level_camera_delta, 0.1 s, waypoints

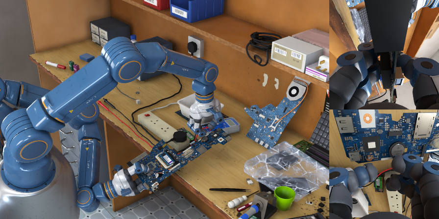R 120 852 1335, 6 100 5, -90 8 -43, 16, tips 0 -20 108, 15 18 109, -15 18 109. L -79 961 1231, 92 -33 20, -29 -94 -18, 7, tips 0 19 115, 16 -11 120, -15 -10 119. Camera 1800, -1 50 86, 100 2 0

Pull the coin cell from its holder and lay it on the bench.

R494504496505501490500t500500500i500500499m500500500 L500500500499500501493t500479484i500523484m500521485
